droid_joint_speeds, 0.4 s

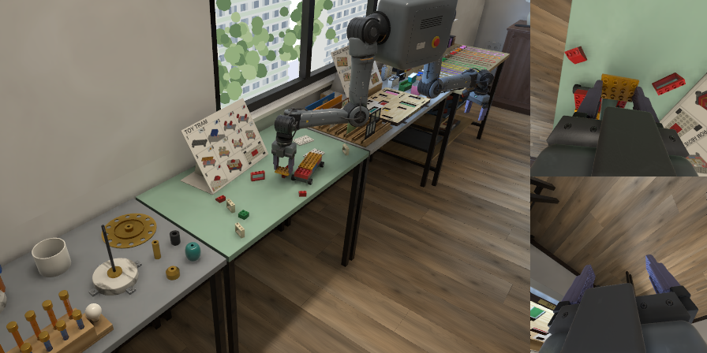R joints -2 -3 96 97 32 -95 -23, -55 -604 77, 0 0 -100, -97 26 0, 94. L joints -9 0 68 100 53 -101 0, 71 602 95, 0 -1 -100, 87 50 0, 56. Torso joints 564. Base. Camera -1182 1576 1080, 69 -48 -54, -57 -82 0

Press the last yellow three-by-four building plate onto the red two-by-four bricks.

[0.00, -0.01, 0.00, 0.01, 0.00, 0.00, 0.00, 0.00, 0.00, 0.01, 0.00, -0.01, 0.00, 0.00, 0.00, 0.51, 0.000, -0.038, -0.206, 0.003]
